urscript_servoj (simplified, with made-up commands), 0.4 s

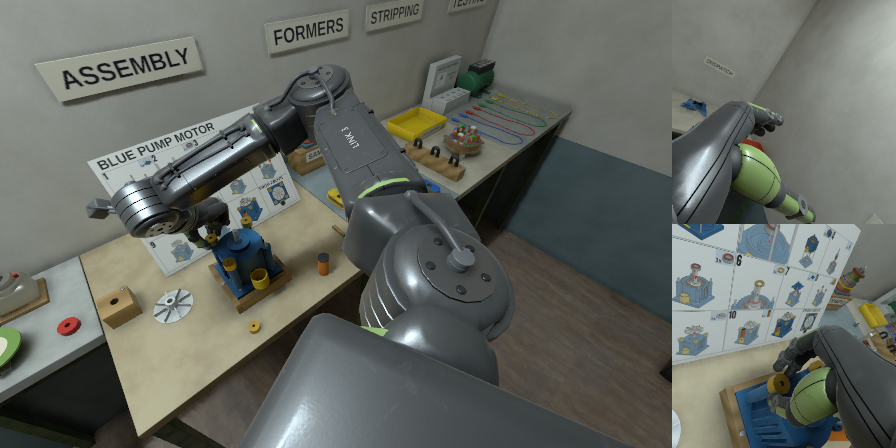R joints 100 51 -115 109 59 -97 129, 479 -338 962, 2 -6 -100, 35 -94 6, 23, tips 14 28 124, 24 67 126, 6 64 125, -10 43 56, -22 42 51. L joints 12 109 27 137 43 -73 150, 434 336 1411, 95 -26 -16, -30 -91 -29, 96, tips 15 12 123, 21 -106 124, 4 -106 125, -13 -107 122, -28 -104 102. Torso joints 458. Base. Head -65 45. Camera 57 -72 1429, 30 -64 -71, -90 -43 0
right: servoj([1.7453, 0.8902, -2.0124, 1.8962, 1.0220, -1.6903, 2.2551])
right: rq_move(195)
right: set_thumb([0.014, 0.028, 0.124])
right: set_index([0.024, 0.067, 0.126])
right: set_middle([0.006, 0.064, 0.125])
right: set_ring([-0.010, 0.043, 0.056])
right: set_little([-0.022, 0.042, 0.051])
left: servoj([0.2150, 1.8951, 0.4787, 2.3831, 0.7491, -1.2744, 2.6149])
left: rq_move(0)
left: set_thumb([0.015, 0.012, 0.123])
left: set_index([0.021, -0.106, 0.124])
left: set_middle([0.004, -0.106, 0.125])
left: set_ring([-0.013, -0.107, 0.122])
left: set_little([-0.028, -0.104, 0.102])
set_torso([0.458])
set_base([0.000, 0.000, 0.0000])
set_head([-1.1314, 0.7917])

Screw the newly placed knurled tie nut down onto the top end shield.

right: servoj([1.8438, 1.2152, -2.0889, 2.0459, 0.8771, -1.0835, 1.3694])
right: rq_move(189)
right: set_thumb([0.015, 0.028, 0.124])
right: set_index([0.024, 0.069, 0.126])
right: set_ring([-0.011, 0.043, 0.056])
left: servoj([0.2148, 1.8967, 0.4793, 2.3809, 0.7506, -1.2736, 2.6144])
set_base([0.000, 0.000, -0.0002])
